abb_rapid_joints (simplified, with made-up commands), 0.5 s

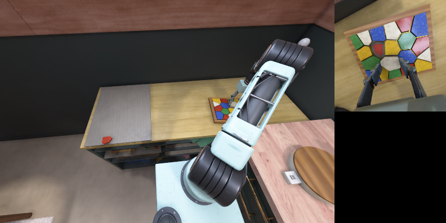R joints 43 58 1 70 -1 52 -33, 491 -417 886, 0 -1 -100, 14 99 -1, 61. Torso joints 414. Base. Head -6 54. Camera -7 128 1540, 58 -6 -81, -10 -100 0
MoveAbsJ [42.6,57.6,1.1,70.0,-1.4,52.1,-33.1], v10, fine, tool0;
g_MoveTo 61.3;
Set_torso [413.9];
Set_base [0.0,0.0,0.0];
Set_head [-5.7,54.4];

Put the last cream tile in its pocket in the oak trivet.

MoveAbsJ [42.6,59.1,1.0,69.8,-1.4,50.9,-33.1], v40, fine, tool0;
g_MoveTo 51.6;
Set_head [-5.8,54.2];
